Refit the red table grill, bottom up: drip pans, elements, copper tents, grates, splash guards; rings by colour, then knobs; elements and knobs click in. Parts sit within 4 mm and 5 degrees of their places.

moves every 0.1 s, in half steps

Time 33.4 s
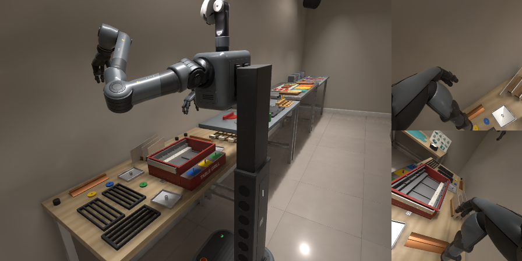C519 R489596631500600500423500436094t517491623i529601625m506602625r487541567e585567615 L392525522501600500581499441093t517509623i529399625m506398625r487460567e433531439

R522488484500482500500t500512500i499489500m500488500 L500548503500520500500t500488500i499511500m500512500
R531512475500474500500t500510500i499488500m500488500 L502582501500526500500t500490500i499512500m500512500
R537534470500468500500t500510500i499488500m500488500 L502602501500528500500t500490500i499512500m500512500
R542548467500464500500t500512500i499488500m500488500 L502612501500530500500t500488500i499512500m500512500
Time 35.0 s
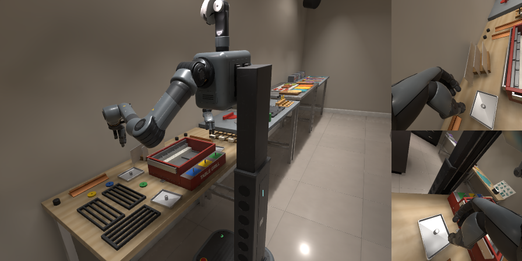C519 R521629607499600500508500400027t517525624i525568624m506568625r487540567e599565608 L396610527501600500526500404027t517475624i525432624m506432625r487460567e456565434

R531572478500476500500 L510610513500512500500
R521568486500484500500 L510610513502510501500
R510554493500492500500 L510608513502510501500
R501532498 L508592509
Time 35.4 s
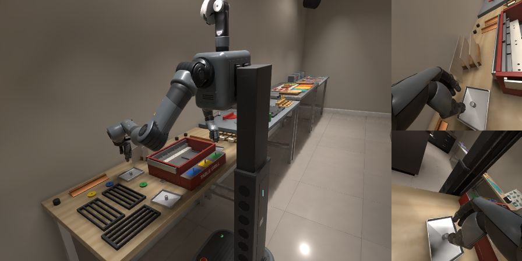C519 R527645603499600500524500403027t517525624i525568624m506568625r487540567e598567607 L399637530501600501516501401027t517475624i525432624m506432625r487460567e458571441

R500512500 L505568504499502502500
L502536501
L503512500500500500500
hold
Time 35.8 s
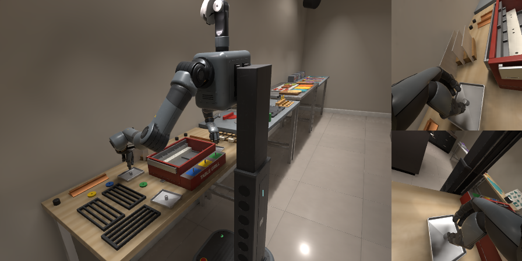C519 R527646603499600500524500403027t517525624i525568624m506568625r487540567e597568606 L400647530500600500515500401027t517475624i525432624m506432625r487460567e458573444

hold
hold
hold
L498500499
R499500502
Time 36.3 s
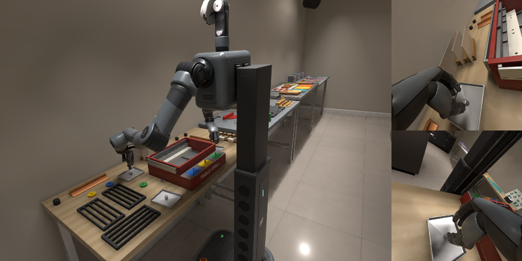C519 R527646603499600500524500403027t517525624i525568624m506568625r487540567e597568606 L400647530500600500515500401027t517475624i525432624m506432625r487460567e459573444

L497498500
hold
L500500500
hold
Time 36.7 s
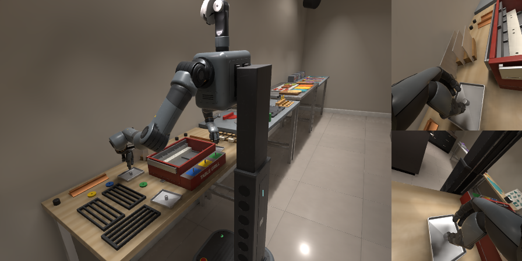C519 R527646604500600500524500403027t517525624i525568624m506568625r487540567e597568606 L399647530500600500515500401027t517475624i525432624m506432625r487460567e458573444

L499510502
L495528504
L492542507498500499500
L494546505
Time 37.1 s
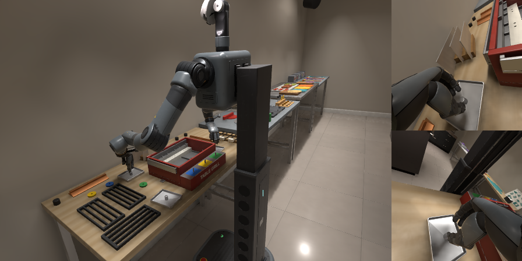C519 R527646603499600500524500403027t517525624i525568624m506568625r487540567e597568606 L399652531501600500515500401027t517475624i525432624m506432625r487460567e458575447

L498540503t500494500i500504500m500505500
L500532500
R501498498 L501522498t500494500m500505500
Lt500495500i500504500m500505500
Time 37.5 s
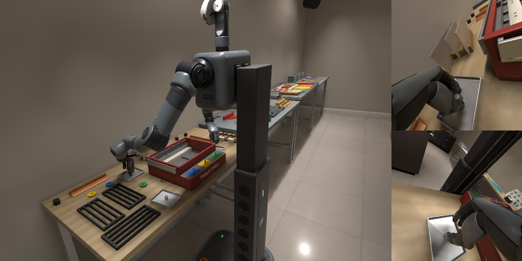C519 R527646603499600500524500403027t517525624i525568624m506568625r487540567e597568606 L398659531501600499515499401017t517470624i525435624m506436625r487460567e457576451

Lt500495500i500504500m500505500
Lt500495500i500504500m500505500
L500500500t500499500i500504501m500505500
Li500504500m500500499
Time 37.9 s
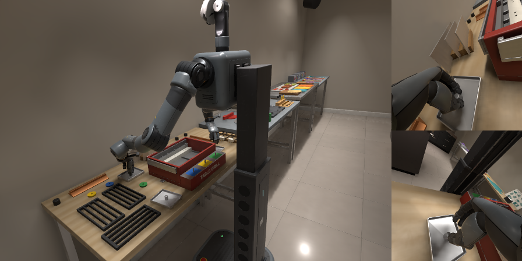C519 R527646603499600500524500403027t517525624i525568624m506568625r487540567e597568606 L398659531501600500516499401010t517467624i525439625m506442625r487460567e457576451

Lt500494498i500501499m500502498r500500499
Lt501488496i500502498m500504498r500500497
Lt501486495i500503498m500505498
Lt501490497m500504499r500500497
Lr500500497
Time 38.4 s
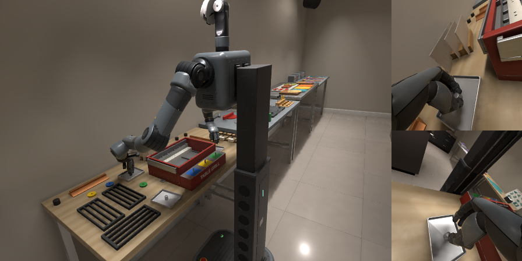C519 R527646603500600500524500403027t517525624i525568624m506568625r487540567e597568606 L398659531501600499516499401007t517464623i525439624m506442624r487460564e458576451

Li500505499r500500497
Lm500505498r500500497
Lr500500497
Lt501490497
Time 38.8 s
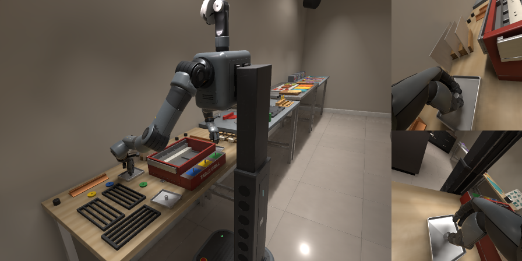C519 R527646603499600500524500403027t517525624i525568624m506568625r487540567e597568606 L398659531501600500516499401007t517464623i525439625m506442624r487460560e458576451

L500488500i500505498r500499498
L500468500r500499498
L498442499i500506498
L500412500t501489496r500499499
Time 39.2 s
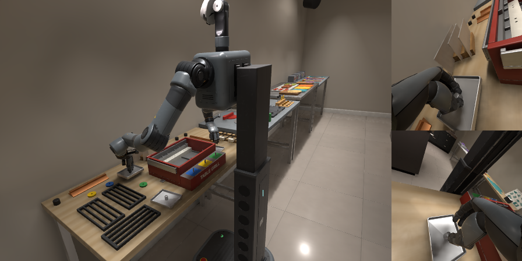C519 R527646603500600500524500403027t517525624i525568624m506568625r487540567e597568606 L398653531501600500516499401007t517464623i525439624m506442624r487459558e457575448

L500392500t501488496m500506497
L501386498r500499499
L509396502500504500500r500499499
L524412505501514498500i499507498e493478480
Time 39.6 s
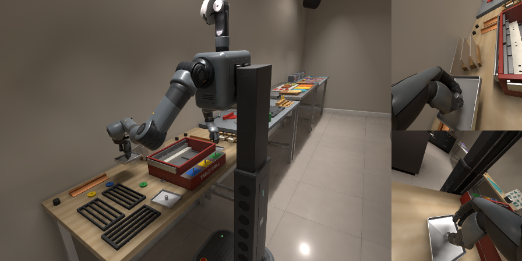C519 R527646603500600500524500403027t517525624i525568624m506568625r487540567e597568606 L399630531500600500515500401007t517464623i525439624m506442624r487458557e456569440

Re499506494 L540438510501524498500e494484485
L550464513501530498500
L558484513501534498500
L562496514501538498500
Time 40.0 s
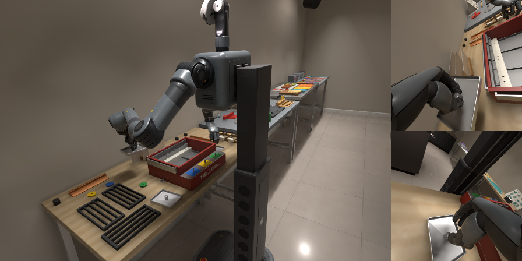C519 R527646603500600500524500403027t517525624i525568624m506568625r487540567e597569606 L409621534501600500494501400006t517464623i525439624m506442624r486458556e455566437

L565500516501540498500
L565502516501540496500
L565500516501540496500
L565500516501538498500
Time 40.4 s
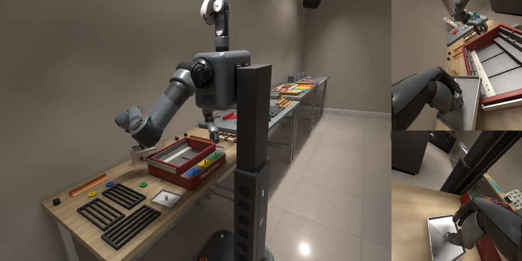C519 R527646603500600500524500403027t517525624i525568624m506568625r487540567e597568606 L423621537503600501465502406006t517464623i525439624m506442624r486458556e453565438

L565500516501538498500
L566502515500538497500
L565500516500540497500
L565500516500540497500
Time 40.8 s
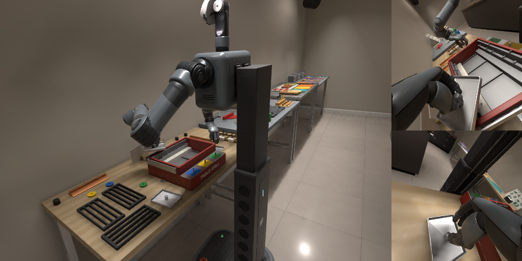C519 R527646603500600500524500403027t517525624i525568624m506568625r487540567e597568606 L436622540504600500443503418006t517464623i525439624m506442624r486458556e451566442

L564502515500538497500
L566502515501538496500
L565500516500538497500
L565500516500538497500
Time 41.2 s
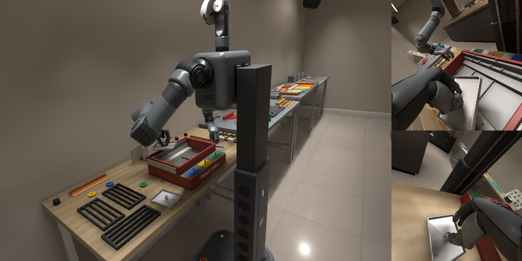C519 R527646603500600500524500403027t517525624i525568624m506568625r487540567e597568606 L451622543506600499419504441006t517464623i525439624m506442624r486458556e449568448

L565502516500538497500
L566506515500540497500
L564514515500538497500
L559526514500534497500
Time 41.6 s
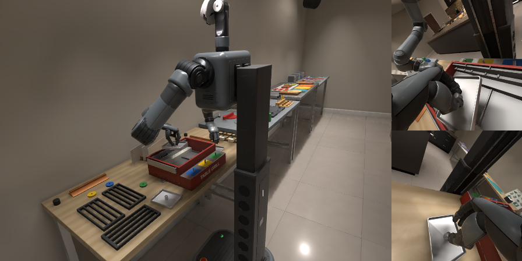C519 R527646603500600500524500403027t517525624i525568624m506568625r487540567e597568606 L465624546507600496406506467006t517464623i525439624m506442624r486458556e447571456

L550542513498530499500
L540562510498524499500
L530572507498516499500
L518566503500508500500
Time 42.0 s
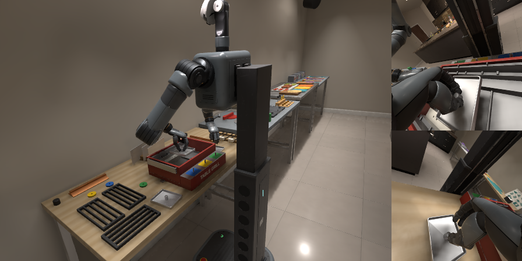C519 R527646603499600500524500403027t517525624i525568624m506568625r487540567e597568606 L475636549507600494401506484006t517464623i525439624m506442624r486458556e449575465

L507548500501504498500
L501524498
hold
hold
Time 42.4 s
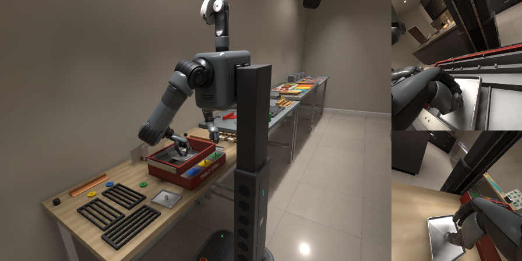C519 R527646603500600500524500403027t517525624i525568624m506568625r487540567e597568606 L475643549508600494401507486006t517464623i525439624m506442624r486458556e451576467

L500506497500500497500
L499512492500500493500
L498516493
L495516496
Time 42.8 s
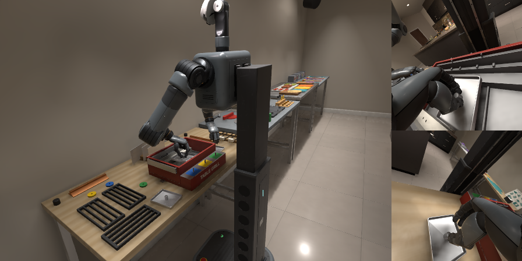C519 R527646604499600500524500403027t517525624i525568624m506568625r487540567e597568606 L475644547511599494401510486006t517464623i525439624m506442624r486458556e451577466

L493510502496500502500t500489497i499508497m500505498
L490504507494500505500
L492508507492500511500
L500514503492500517500
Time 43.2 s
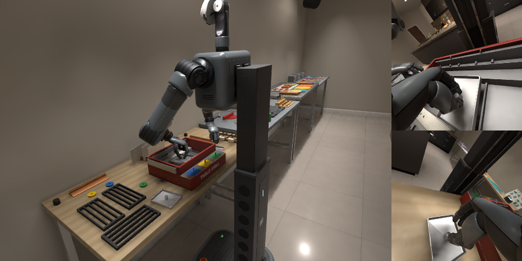C519 R527646603499600500524500403027t517525624i525568624m506568625r487540567e597568606 L474647548507599490401506486006t517464623i525439624m506442624r486458556e451577469

L506516499496500519500
L510516497498502516500
L512512501500502510500
L510506507503500502500
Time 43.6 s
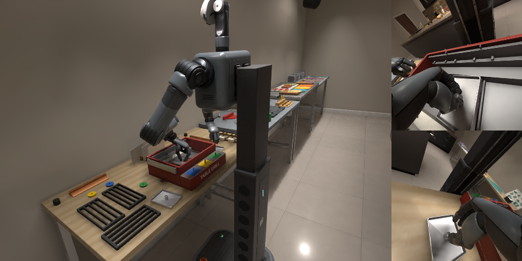C519 R527646603500600500524500403027t517525624i525568624m506568625r487540567e597568606 L475651548496599488401494487007t517464624i525440624m506442624r486458556e451578470

L505508504510500493500
L498512496517500488500
L495510494517500488500
L495508494512500491500
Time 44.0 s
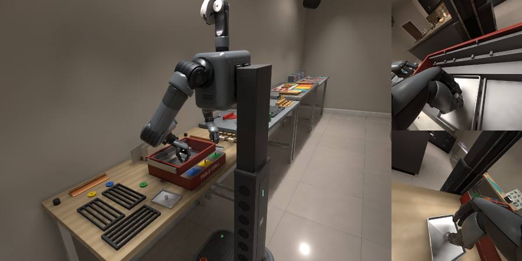C519 R527646603499600500524500403027t517525624i525568624m506568625r487540567e597568606 L475653548502600498401502486007t517464624i525440624m506442624r486458556e453578467

L496506495
L500506497
hold
hold
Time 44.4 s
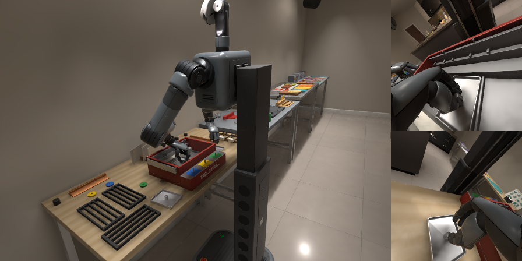C519 R527646603499600500524500403027t517525624i525568624m506568625r487540567e597568606 L475654548504600500401504486006t516464624i525440624m506442624r486458556e453578466

L500504500t501491497i500505498m500504498
Lt500497499i500502499m500501499
Lt500501500i500499500m500499500
L500500500t500501500i500499500m500498500
L498482499t500502500i500498500m500498500
L500458497t500502500i500498500m500497500
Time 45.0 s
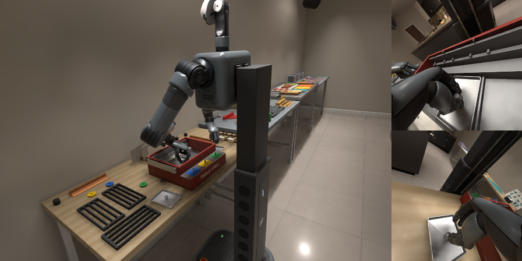C519 R527646603499600500524500403027t517525624i525568624m506568625r487540567e597569606 L475653548504600500401504486011t516466624i525438624m506440624r486458556e453578465

L497434490t500507500i501494500m500494500r500501502
L495422476500498500500t500508500i501492500m500492500r500501505
L491426458i500495501r500501505
L487434440499498502500i500499501r500501506e496472435
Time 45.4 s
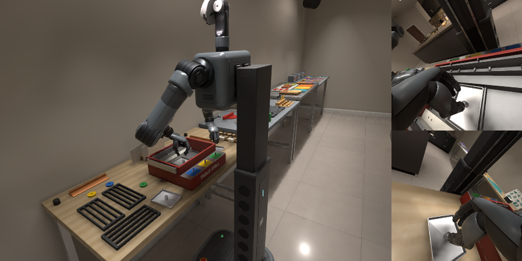C519 R527646604500600500524500403027t517525624i525568624m506568625r487540567e597568606 L474639544504600500401504485024t516473624i526431624m506433624r487459559e449573457

L483448422499496502500r500501505e503464420
L479460407500494500500i500501500r500501504
L478474396500494500500r500500503
L478482392497496500500
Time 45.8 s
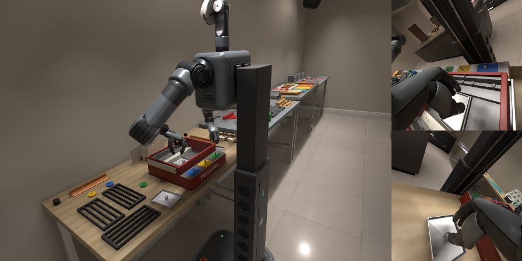C519 R527646603500600500524500403027t517525624i525568624m506568625r487540567e597568606 L469628524503600501402503482026t516475624i525432625m506431624r487460566e451563438

L477488393497496500500
L477490393499494502500
L477492393499494502500
L477496393499496502500
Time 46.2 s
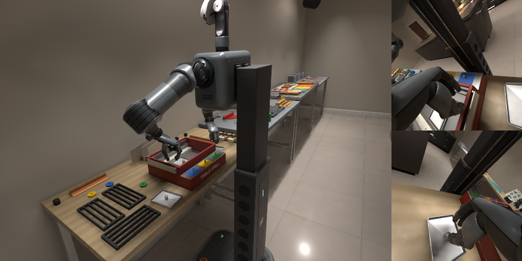C519 R527646603500600500524500403027t517525624i525568624m506568625r487540567e597568606 L465626504502600500402502478026t516475624i525432625m506431624r487459567e455543420

R500500500 L476506395499496502500
L478518399500494500500
L481532408
L483546422499496502500
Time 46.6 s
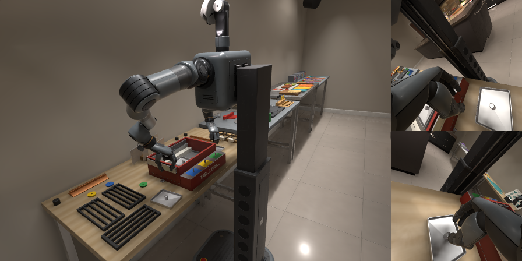C519 R527646603499600500524500403027t517525624i525568624m506568625r487540567e597569606 L460629480501600500403501474026t516475624i525432625m506431624r487459567e458525414

L487560440
L489570457497498500500
L494570475
L497558488500498500500
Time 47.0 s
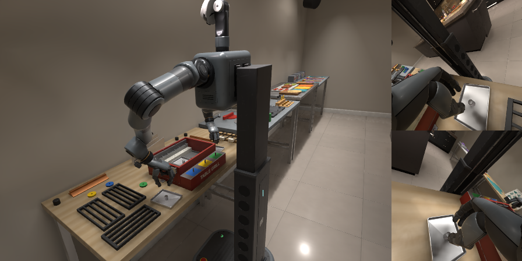C519 R527646603499600500524500403027t517525624i525568624m506568625r487540567e597569606 L458643470501600499404501472026t516475624i525432625m506431624r487459567e461533413

L500532497
L500510500
hold
hold
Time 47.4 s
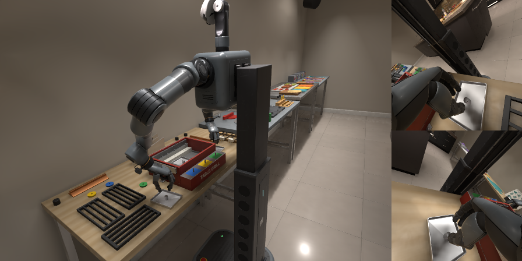C519 R527646603499600500524500403027t517525624i525568624m506568625r487540567e597568606 L457647469501600500404501472026t516475624i525432625m506431624r487459567e462536413

L504518498
L505536496
L504540498
L501536498499502502500t500497500i500503500m500502500
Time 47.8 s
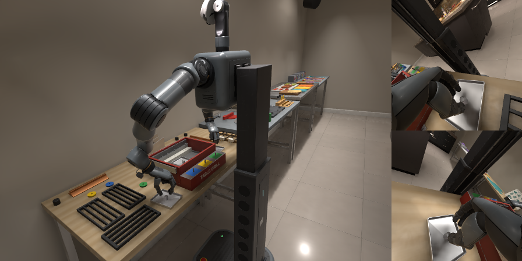C519 R527646603499600500524500403027t517525624i525568624m506568625r487540567e597569606 L458652469501600500404501472026t516475624i525432625m506431624r487459567e463541414

L500530500t500495500i499506500m500504500
L500524500500500500500
Lt500495500i499506500m500504500
L503504500t500496500i499506500m500504500
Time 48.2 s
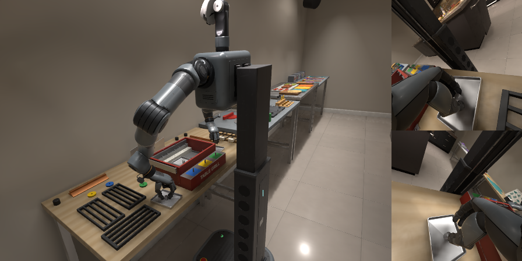C519 R527646603499600500524500403027t517525624i525568624m506568625r487540567e597568606 L458658469501600499404500472016t516470624i525438625m506436624r487459567e464546415

L500500500t500496500i499506500m500504500
Lt500496500i500502499m500504500
Lt501500500m500504500
Li500500499m500504500
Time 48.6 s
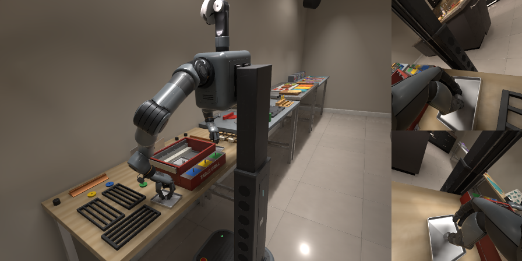C519 R527646603499600500524500403027t517525624i525568624m506568625r487540567e597569606 L458658469500600499404500472010t516467624i525440625m506440624r487459567e464546415

Lm500505500
Lt500496499m500500499
Lt500490497i500503499m500501499r500500498
Lt501486496i500505498m500502498r500500497
Lt501490498i500505499
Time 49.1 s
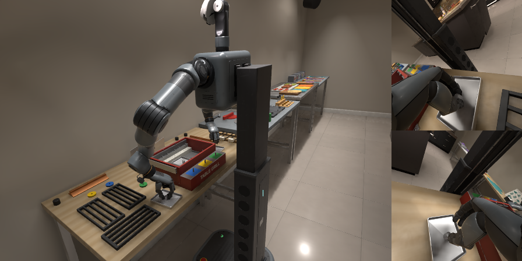C519 R527646603499600500524500403027t517525624i525568624m506568625r487540567e597569606 L458658469500600499404500472008t516466623i525440624m506442624r487459565e464546415

Lr500500497
Lt501492498r500500497
hold
L500496500r500500497
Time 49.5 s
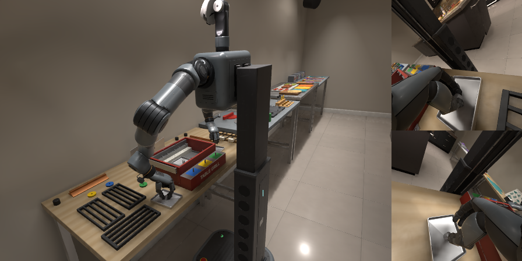C519 R527646603499600500524500403027t517525624i525568624m506568625r487540567e597568606 L458658469500600499404500472007t517465624i525440625m506442624r487459562e464546415

L500480500
L502458501
L502430504i500506498r500499497
L500406507
